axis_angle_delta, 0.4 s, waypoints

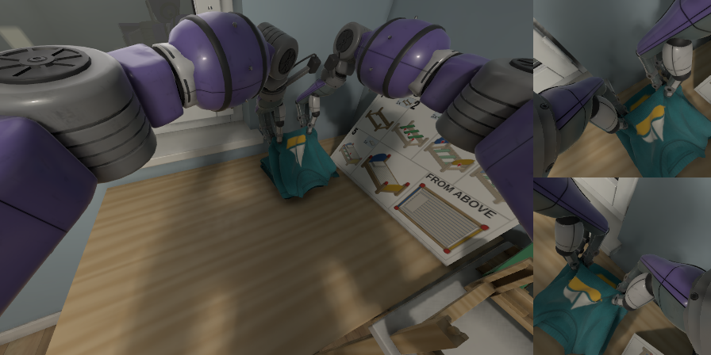R 670 -237 928, -28 2 -96, 84 49 -23, 1, tips 20 34 125, 22 50 126, 6 49 125, -12 47 121. L 639 -141 928, -20 -18 -96, -97 -13 23, 2, tips 11 -35 125, 22 -50 126, 4 -52 127, -13 -47 122. Base. Head -12 42. Camera 201 -17 1186, 72 -15 -67, -20 -98 0

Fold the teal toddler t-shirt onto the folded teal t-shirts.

right position: 1.5 0.5 -1.7; rotation: 0.37 -0.05 -0.93 8.8; gripper: 0.0; thumb: 0.1 4.0 -2.0; index: -0.4 -2.4 -1.2; middle: -0.1 -1.0 -0.5; ring: 0.0 0.0 0.0
left position: 1.4 0.5 -1.8; rotation: -0.31 -0.26 0.91 8.9; gripper: 0.0; thumb: 0.9 -3.9 -1.9; index: -0.4 2.3 -1.2; middle: 0.2 1.4 -0.7; ring: 0.0 0.1 0.0
base: 0.0 0.0 0.0
